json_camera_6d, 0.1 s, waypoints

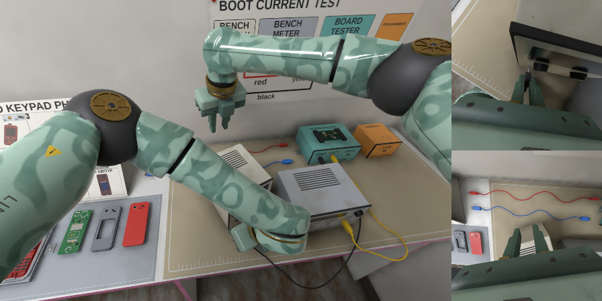R -19 -67 558, -7 57 82, 91 -30 29, 25. L 47 199 517, -21 38 90, 86 -36 36, 11. Base. Head -5 46. Camera 1377, 0 -70 -72
{"right": {"position": [-0.019, -0.067, 0.558], "rotation": [-0.407, -0.763, 0.501, 0.910, -0.296, 0.289], "gripper": 0.025}, "left": {"position": [0.047, 0.199, 0.517], "rotation": [-0.458, -0.852, 0.252, 0.863, -0.358, 0.357], "gripper": 0.011}, "base": [0.000, 0.000, 0.000], "head": [-0.089, 0.801]}

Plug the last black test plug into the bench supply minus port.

{"right": {"position": [-0.019, -0.068, 0.559], "rotation": [-0.406, -0.767, 0.497, 0.911, -0.297, 0.286], "gripper": 0.025}, "left": {"position": [0.043, 0.194, 0.521], "rotation": [-0.465, -0.848, 0.253, 0.860, -0.365, 0.357], "gripper": 0.000}, "base": [0.000, 0.000, 0.000], "head": [-0.091, 0.802]}
